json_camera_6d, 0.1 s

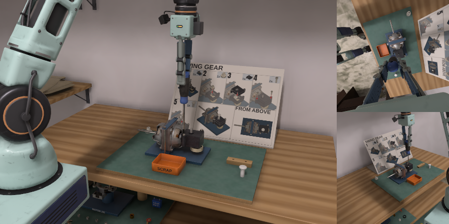R 47 -109 1014, -2 95 32, 39 -29 87, 31. Base. Camera 533, 0 -94 -34
{"arm": {"position": [0.047, -0.109, 1.014], "rotation": [-0.921, -0.140, 0.364, 0.390, -0.289, 0.874], "gripper": 0.031}, "base": [0.000, 0.000, 0.000]}

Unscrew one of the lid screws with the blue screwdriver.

{"arm": {"position": [0.047, -0.115, 1.013], "rotation": [-0.619, -0.272, 0.737, 0.785, -0.196, 0.587], "gripper": 0.001}, "base": [0.000, 0.000, 0.000]}
